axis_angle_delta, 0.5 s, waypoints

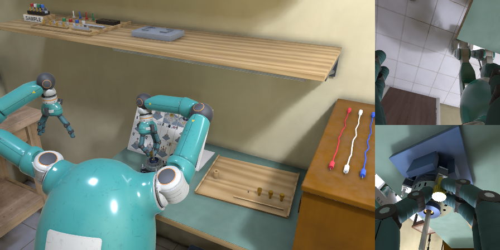R 431 -40 979, -26 -16 -95, 79 -60 -11, 8, tips 0 -13 145, 12 12 146, -12 12 147. L 320 342 1094, 0 0 -100, 0 -100 0, 126, tips 0 75 145, 12 -74 147, -12 -74 147. Camera -834 -500 1815, 86 20 -46, 22 -98 0

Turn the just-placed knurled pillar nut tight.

right position: 0.2 0.0 0.0; rotation: -0.26 -0.16 -0.95 65.8; gripper: 0.0; thumb: 0.0 0.7 -0.3; index: 0.0 -0.7 -0.3; middle: 0.0 -0.7 -0.3
left position: 0.0 0.0 0.0
